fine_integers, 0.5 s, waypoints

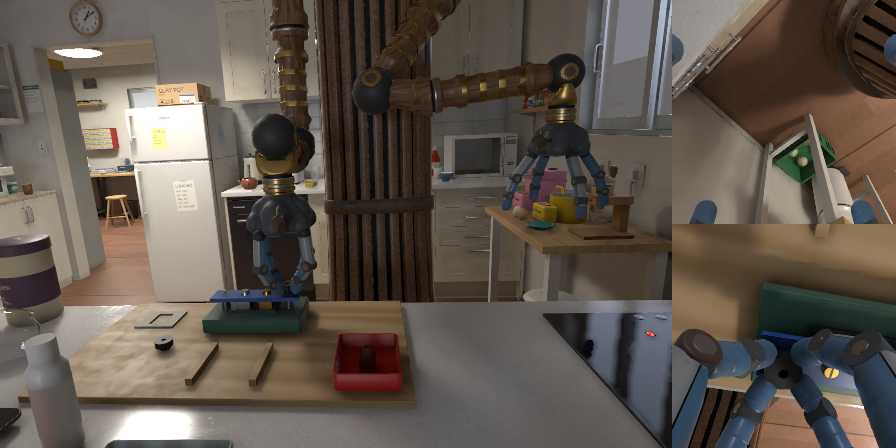R 538 -225 944, 0 0 -100, -62 -78 0, 24, tips 0 -22 178, 22 0 178, 0 22 178, -22 0 178. L 338 381 1044, 0 0 -100, 0 -100 0, 195, tips 0 110 179, 110 0 179, 0 -110 179, -110 0 179. Camera 1289 -91 1231, -97 -4 -22, -3 100 -5
53801,-22459,94396,-29660,10315,61,2413,0,-2206,17788,2188,-42,17773,-46,2167,17787,-2223,2,17766,33808,38149,104362,-31397,4,32,19540,0,10971,17885,10982,0,17879,-1,-10981,17880,-10983,0,17879

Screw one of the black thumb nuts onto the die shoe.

53833,-22430,94338,-26452,16965,-10,3085,0,-2591,17786,2589,-63,17777,-20,2435,17783,-2573,-31,17772,33820,38165,104356,-31401,4,18,19540,0,10971,17885,10982,0,17879,-1,-10982,17879,-10983,0,17879
